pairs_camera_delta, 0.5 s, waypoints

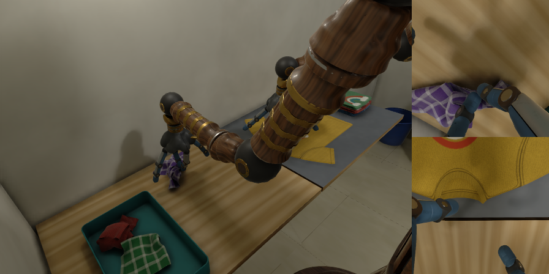R 314 -24 1148, 7 82 57, -11 58 -81, 90, tips 0 -55 179, 146 0 157, 0 55 179, -145 0 158. L -96 117 1084, 7 82 57, 58 43 -70, 0, tips 0 7 180, 122 0 175, 1 -11 180, -118 0 176. Base. Camera 778, -8 -82 -57

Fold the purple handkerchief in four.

R: position x=+0 y=+0 z=+0 grip=+1 thumb thumb_x=+0 thumb_y=+0 thumb_z=+0 index index_x=+0 index_y=+0 index_z=+0 middle middle_x=+0 middle_y=+0 middle_z=+0 ring ring_x=-1 ring_y=+0 ring_z=-1 | L: position x=+2 y=-7 z=-6 rotation rx=+0.5 ry=+0.3 rz=+0.8 thumb thumb_x=+0 thumb_y=-34 thumb_z=-26 index index_x=-5 index_y=+0 index_z=+2 middle middle_x=+0 middle_y=+47 middle_z=-40 ring ring_x=+3 ring_y=+0 ring_z=+1 | base forward=+0 left=+0 turn_left=+0.0
